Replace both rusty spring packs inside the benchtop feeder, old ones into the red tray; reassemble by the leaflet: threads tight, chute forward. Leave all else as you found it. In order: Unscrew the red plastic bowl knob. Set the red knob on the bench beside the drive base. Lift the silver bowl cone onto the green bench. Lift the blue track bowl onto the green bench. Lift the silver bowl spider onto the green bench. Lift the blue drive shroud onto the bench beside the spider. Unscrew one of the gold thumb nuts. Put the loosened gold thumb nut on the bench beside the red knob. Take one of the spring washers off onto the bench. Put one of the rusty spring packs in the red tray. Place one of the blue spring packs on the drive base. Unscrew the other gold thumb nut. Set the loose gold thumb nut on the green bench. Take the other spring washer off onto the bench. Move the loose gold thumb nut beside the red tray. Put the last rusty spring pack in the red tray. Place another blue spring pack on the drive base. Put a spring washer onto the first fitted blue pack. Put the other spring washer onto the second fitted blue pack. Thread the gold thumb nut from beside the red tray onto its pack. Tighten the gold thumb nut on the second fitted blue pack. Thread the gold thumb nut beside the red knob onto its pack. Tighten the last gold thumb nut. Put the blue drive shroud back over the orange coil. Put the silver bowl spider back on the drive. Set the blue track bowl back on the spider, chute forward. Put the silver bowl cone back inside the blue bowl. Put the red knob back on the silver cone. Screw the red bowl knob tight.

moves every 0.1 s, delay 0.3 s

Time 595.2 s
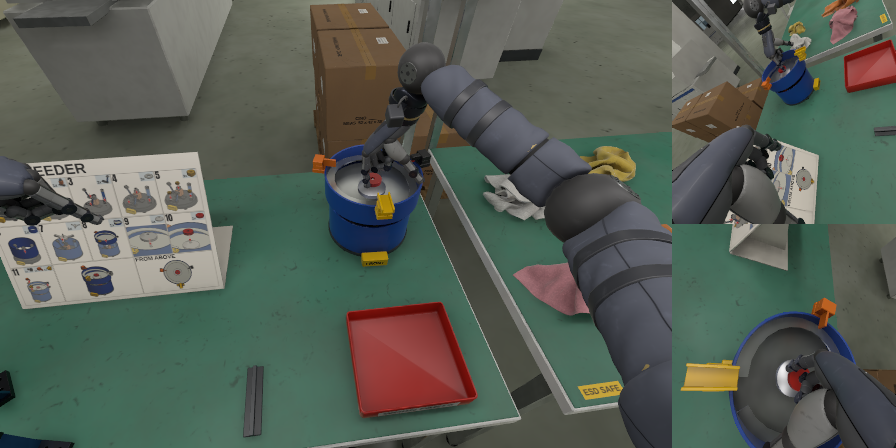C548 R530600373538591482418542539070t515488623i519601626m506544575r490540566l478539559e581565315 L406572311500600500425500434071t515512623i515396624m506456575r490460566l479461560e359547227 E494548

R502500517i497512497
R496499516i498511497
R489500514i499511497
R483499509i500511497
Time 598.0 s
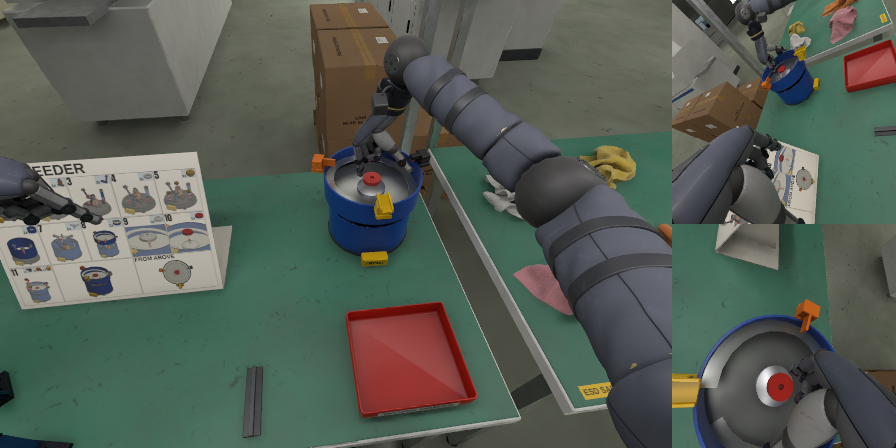C548 R523600381538590481419543540072t515488623i513606623m506544574r490540566l478539559e568561319 L406572310500600500425500434071t515512623i515396624m506456575r490460566l479461560e359547226 E494548

hold
R501499494
R504498484
R510499480501499501500 L501499500
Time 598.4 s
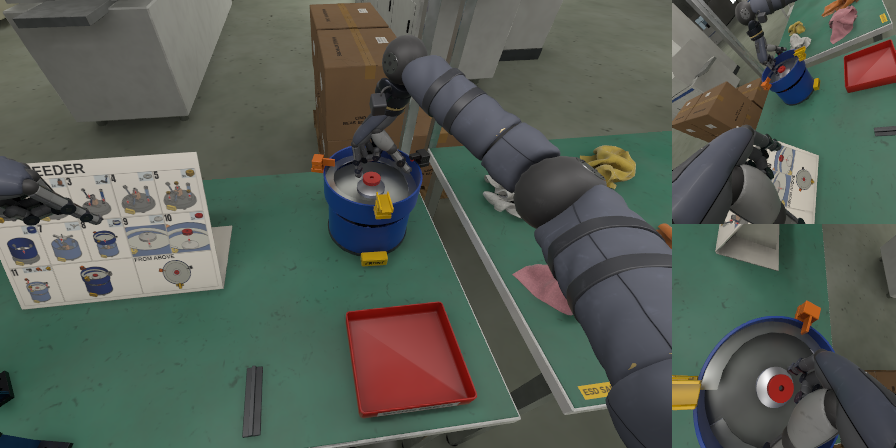C548 R523600381538590481419543539071t515488623i515604624m506544574r490540566l478539559e568561319 L406571310500600500425500434071t515512623i515396624m506456575r490460566l479461560e359547226 E494548

R515500483
R518500489
R519500495
R520500502499501499500i498495502e511496497
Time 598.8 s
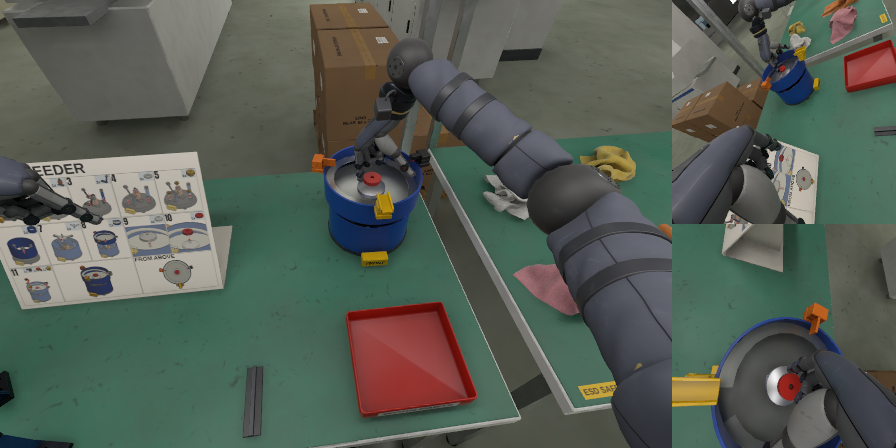C548 R525600375538591483418541539073t515488623i516608623m506544574r490540566l478539559e577565316 L406571310500600500425500434071t515512623i515396624m506456575r490460566l479461560e359547226 E494548

R519501510i497494502
R516501516i495493502
R511501522i491494501
R502502524i490501499
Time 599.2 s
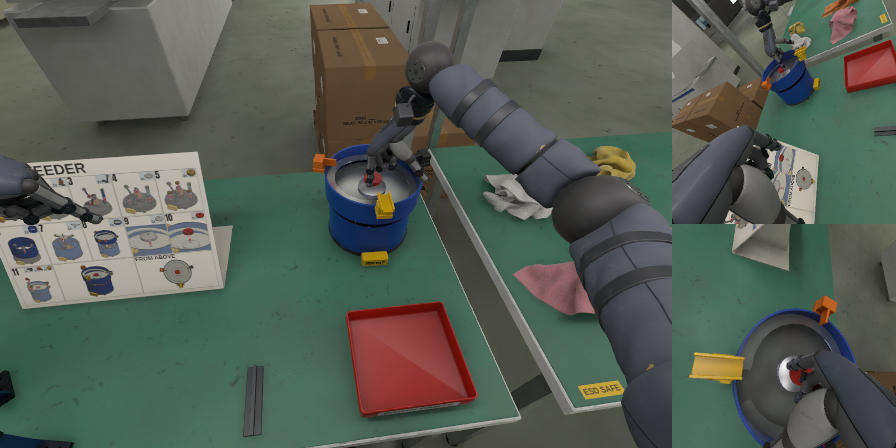C548 R532599373538591482417542538074t515488623i522609623m506544574r490540566l478539559e582564315 L406571311500600500425500434071t515512623i515396624m506456575r490460566l479461560e360547227 E494548

R491501519i493506498
R484499512i495507497
R481498505i498507497
R481499498i500508497
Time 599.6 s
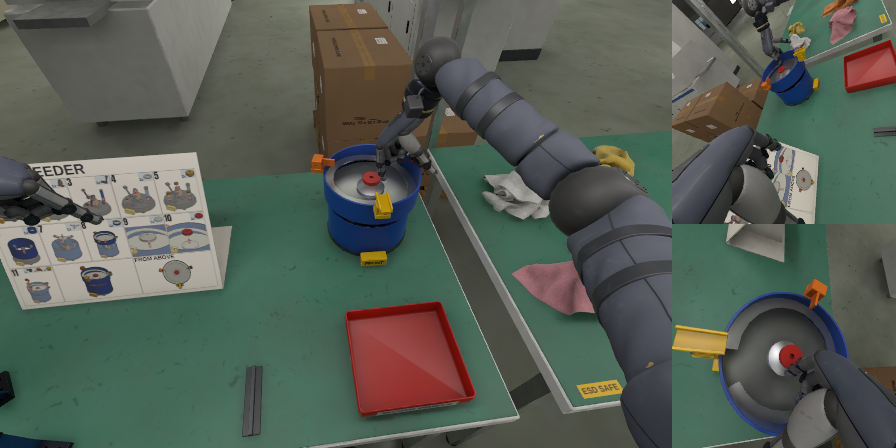C548 R534600380538591481418542539068t515488623i514598626m506544574r490540566l478539559e575562317 L406571310500600500425500434071t515512623i515396624m506456575r490460566l479461560e359547226 E494548

R483499492i502510497
R486500486i503508497
R492500481i504505499
R500499481i505502500
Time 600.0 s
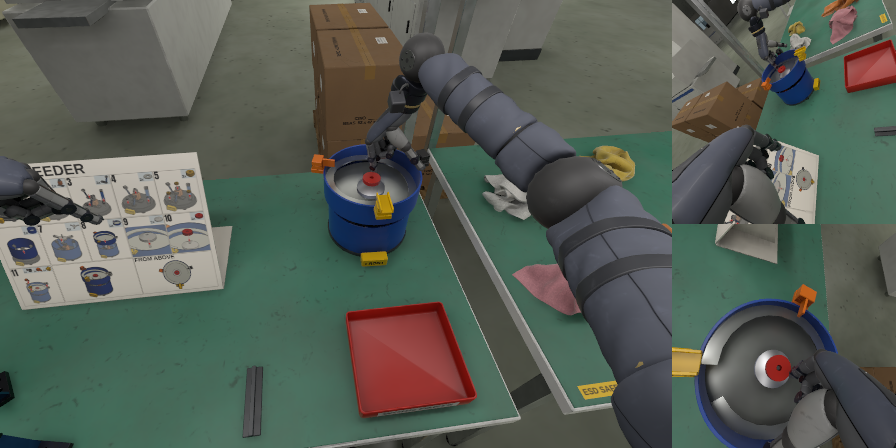C548 R528600382538591482419542540071t515488623i510603624m506544574r490540566l478539559e571561318 L406572310500600500425500434071t515512623i515396624m506456575r490460566l479461560e359547226 E494548

R508500483i505500501
R514500488i504497502
R518501494i502494503
R519500502i499492503
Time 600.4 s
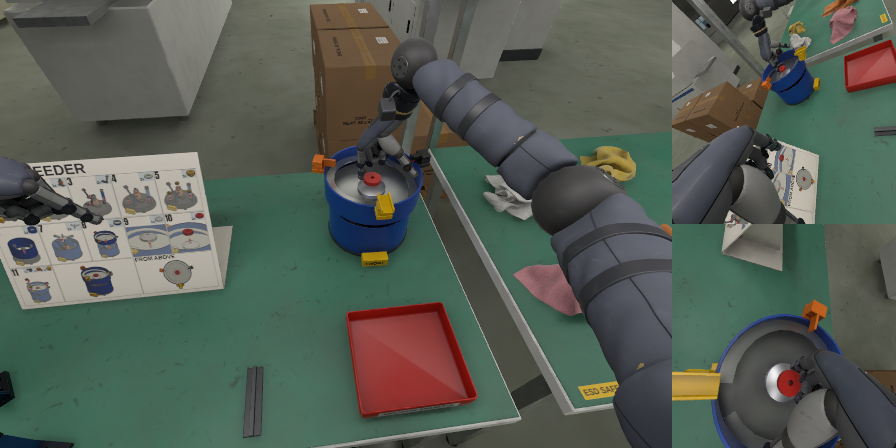C548 R526599375538591482418542540075t515488623i514612621m506544574r490540566l478539559e577564317 L406572311500600500425500434071t515512623i515396624m506456575r490460566l479461560e359547226 E494548

R518500509i498491504
R515501516i494491503
R511501521i490492502
R503501524i487498500
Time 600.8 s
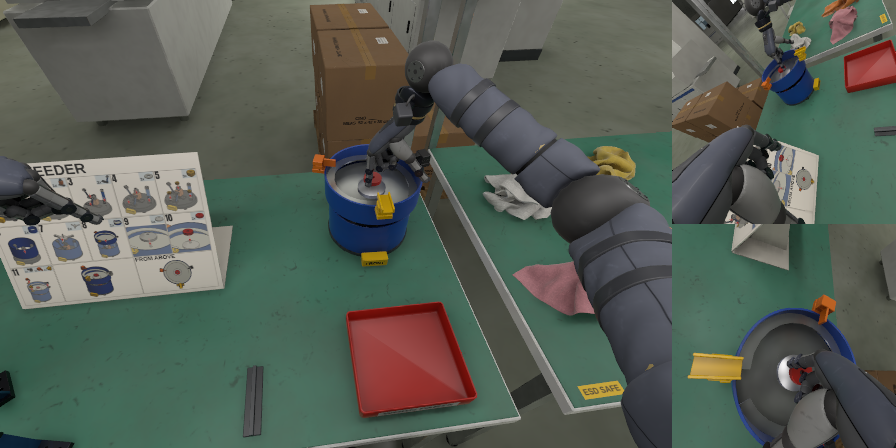C548 R532599373538591482417542538074t515488623i523610622m506544574r490540566l478539559e581565315 L406572311500600500425500434071t515512623i515396624m506456575r490460566l479461560e359547227 E494548

R492501520i493504498
R485499514i496507497
R480498508i499507498
R478499502i500507498
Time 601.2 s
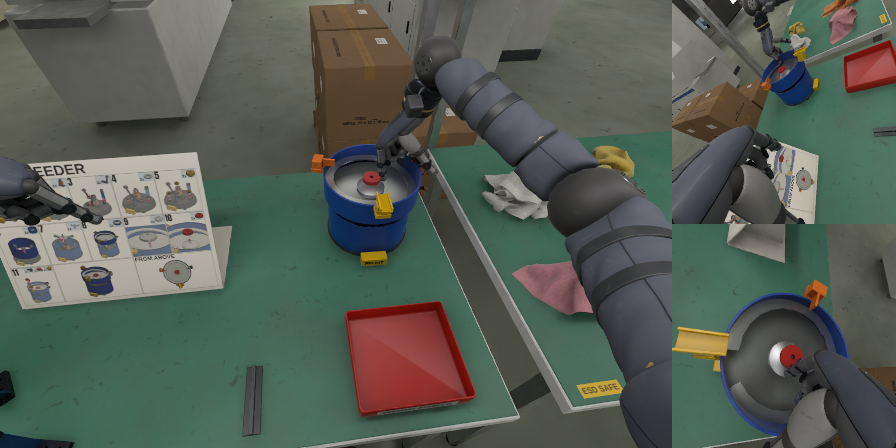C548 R534600380538591481418542539068t515488623i514598626m506544574r490540566l478539559e575562317 L406571310500600500425500434071t515512623i515396624m506456575r490460566l479461560e358547226 E494548

R476502495i502509497
R480503493i503507498e494502501
R490501496i503501500e499499500
R498499499
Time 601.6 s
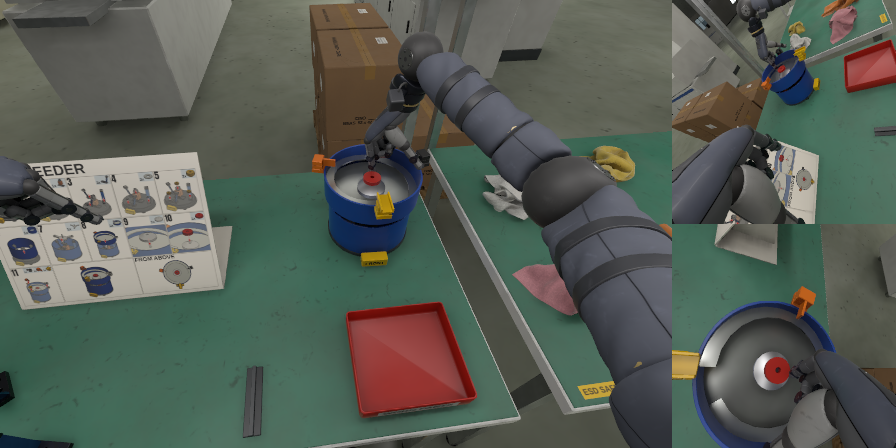C548 R527600383538591481418542539071t515488623i511604624m506544574r490540566l478539559e569561319 L406572311500600500425500434071t515512623i515396624m506456575r490460566l479461560e359547227 E494548

hold
Ri501499501
hold
hold
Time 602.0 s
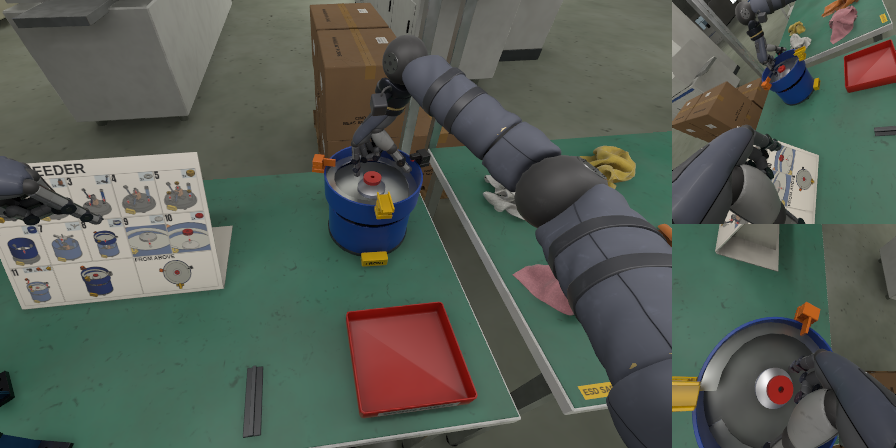C548 R523600381538591482418542539072t515488623i515607623m506544574r490540566l478539559e568561319 L406571311500600500425500434071t515512623i515396624m506456575r490460566l479461560e359547227 E494548

R503499489
R507498479
R512498480
R516499486
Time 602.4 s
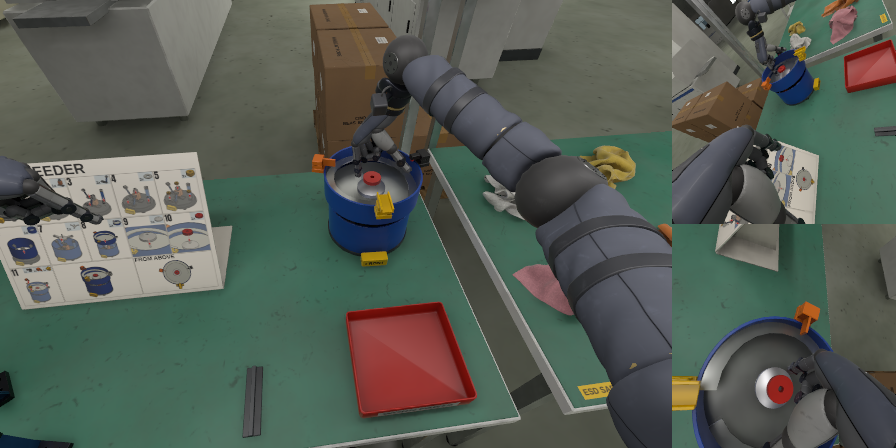C548 R523600381538591482418542539071t515488623i516604624m506544574r490540566l478539559e570562319 L406572310500600500425500434071t515512623i515396624m506456575r490460566l479461560e359547226 E494548

R518500492i499499500
R520500498
R520500505i496497501
R518500512i496498500
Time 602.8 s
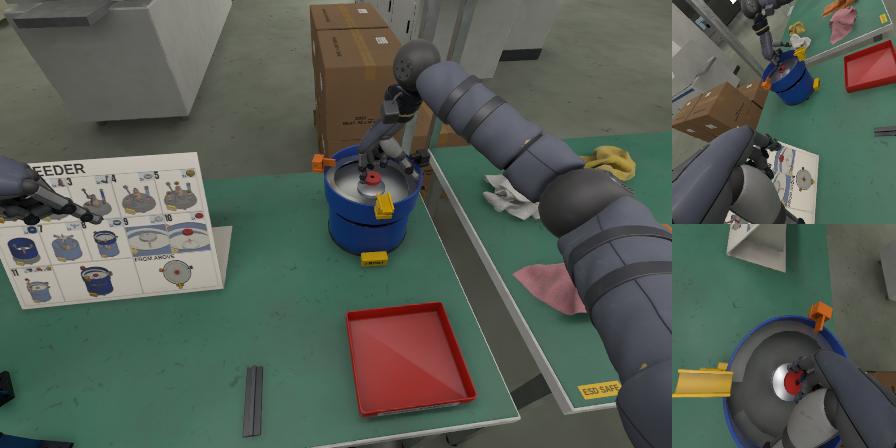C548 R527599373538591482418542539073t515488623i517608623m506544574r490540566l478539559e579565316 L406571311500600500425500434071t515512623i515396624m506456575r490460566l479461560e359547227 E494548

R512501518
R504501521i495505498
R495500519i495507497
R489499515i496509497
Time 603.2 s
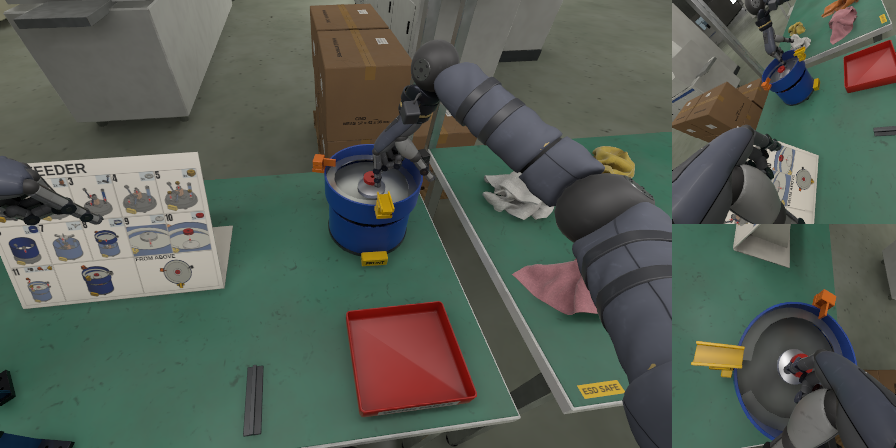C548 R535599375538591482418542538069t515488623i518600626m506544574r490540566l478539559e580564316 L406571311500600500425500434071t515512623i515396624m506456575r490460566l479461560e359547227 E494548

R484498510i498510496
R482499504i500510496
R481500498i502509497
R483500492i504508497
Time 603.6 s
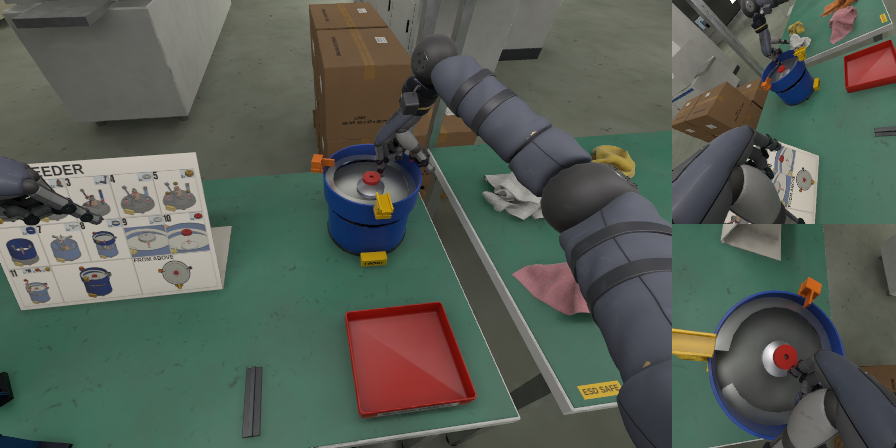C548 R533599382538591481418542539069t515488623i511601625m506544574r490540566l478539559e573561318 L406571310500600500425500434071t515512623i515396624m506456575r490460566l479461560e359547226 E494548

R487500486i505506498
R494499482i504502500
R503500483i503501500
R510500485i502500500e519503494
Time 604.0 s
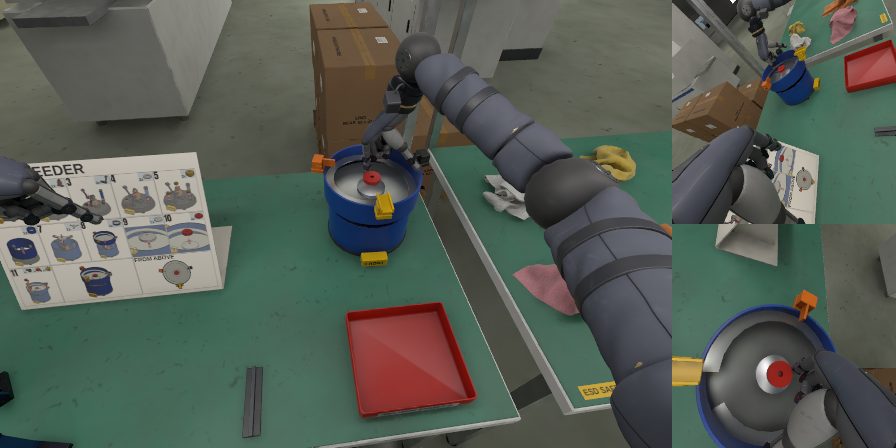C548 R526599380538591482418542540074t515488623i513609622m506544574r490540566l478539559e572562318 L406572310500600500425500434071t515512623i515396624m506456575r490460566l479461560e359547226 E494548

R514500490i502497501
R517500495i500495502
R518501502i498495502
R517501509i498499500
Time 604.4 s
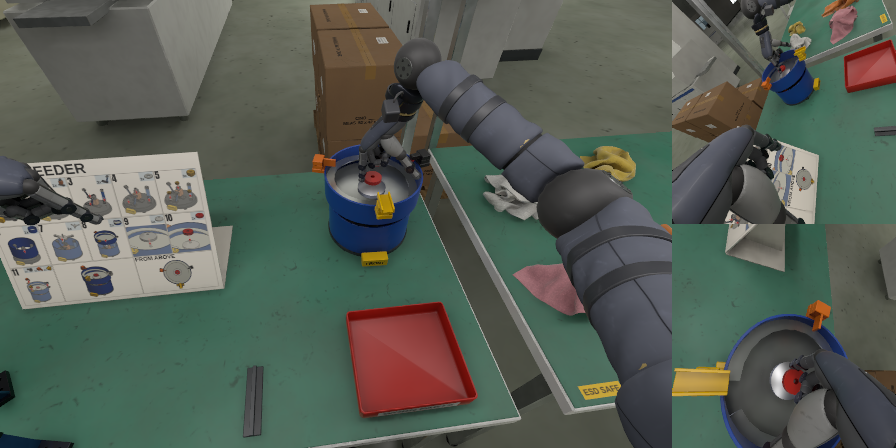C548 R527599374538591482418542539075t515488623i517612621m506544574r490540566l478539559e579564316 L406572310500600500425500434071t515512623i515396624m506456575r490460566l479461560e359547226 E494548

R515501516i497502499
R510500521i497505498
R502500524i496505498
R497498523t500501500
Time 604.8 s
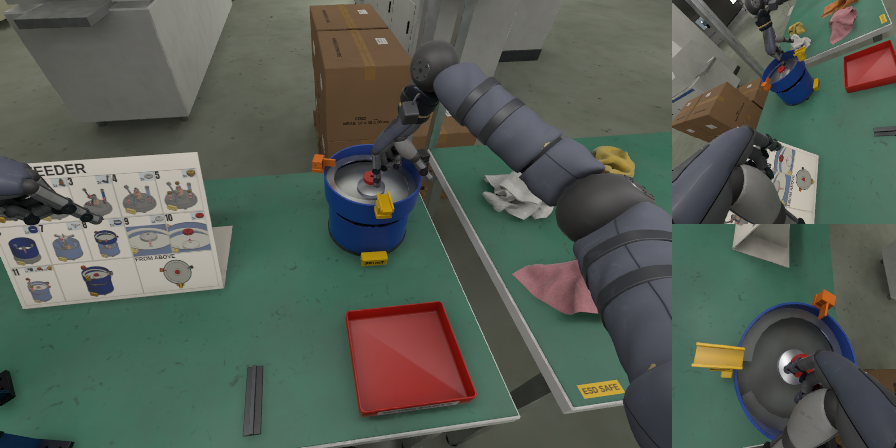C548 R534599375538591482418542539070t515488623i519601626m506544574r490540566l478539559e581564316 L406571311500600500425500434071t515512623i515396624m506456575r490460566l479461560e359547227 E494548

R496490514501501500500i498501499
R497483505502502501500t500503501i500496501
R495485500503505505500t500505501
R491492499504508508500t500511502i501489503
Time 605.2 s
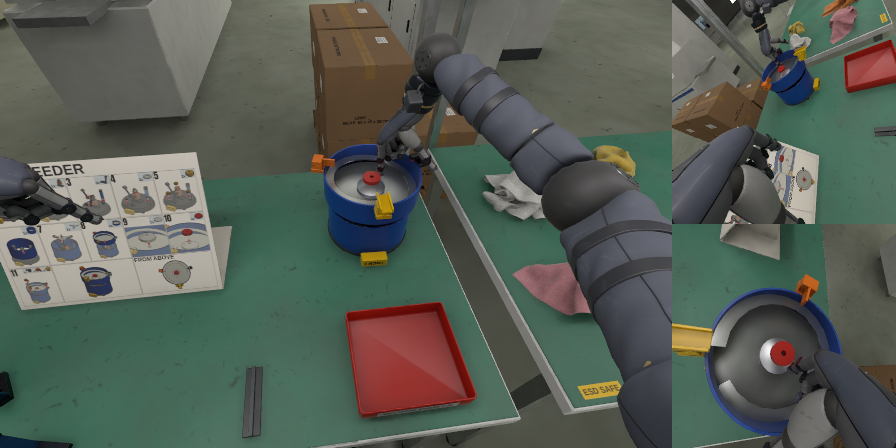C548 R535599384538591481418542539071t515489623i514606624m506544574r490540566l478539559e574560318 L406572310500600500425500434071t515512623i515396624m506456575r490460566l479461560e359547226 E494548

R488498499506511509500t500530503i501471504m500500497r500500498l501501498
R485500498507513510500t500506500i500491500m501500500r499500500l501500500
R484501498508513511500t500506499i500495499m500500501
R484503498508513511500t500498498i500504498r500500501l500500501
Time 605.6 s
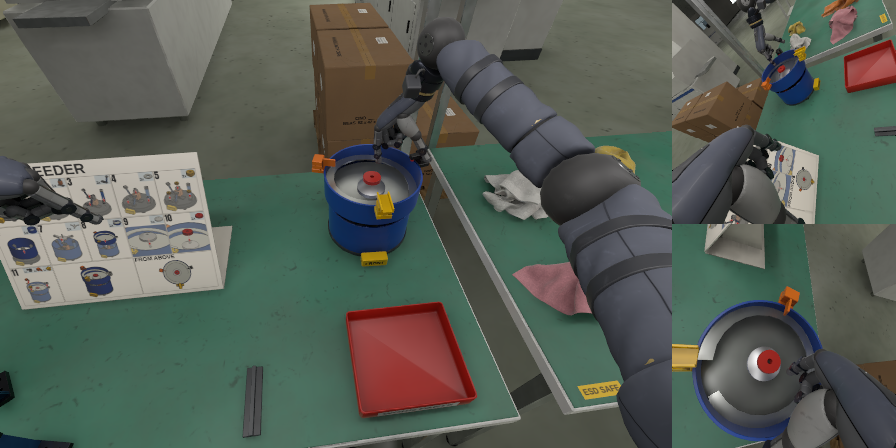C548 R532594384529594483419533548059t515497625i515597626m506544574r490540566l478539559e577561317 L406571311500600500425500434071t515512623i515396624m506456575r490460566l479461560e359547227 E494548

R485505497508513510500t500506499i500495499e516515490
R485508497508512510500t501511499i501487499m500500498r500500499l500500499
R488512498508510508500t502532495i503467494m500500497r500500497l500500498
R490515498506508506500t500501500i500498500m500499500r500501500l500500501
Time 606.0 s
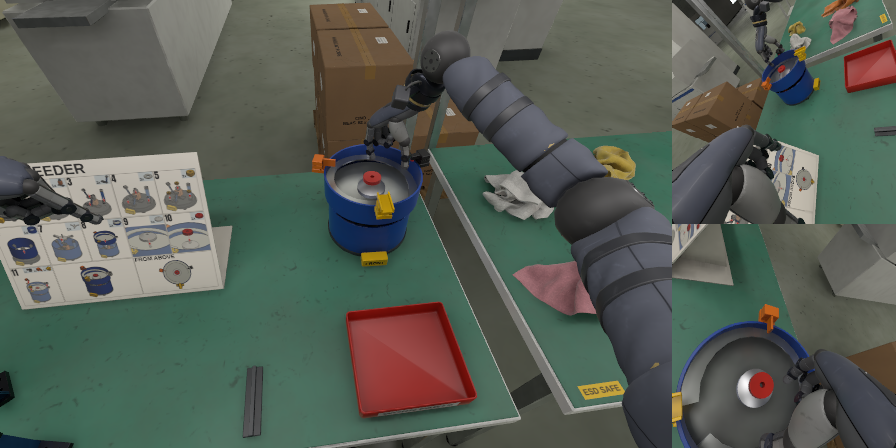C548 R524595384511599490427514567043t515508625i515586626m506544575r490540566l479539559e584568313 L406571311500600500425500434071t515512623i515396624m506456575r490460566l479461560e359547227 E494548

R495510499i499510501m500500501r500500501l500500501
R498504500501501501500i498518502m500500502
R500500500
hold
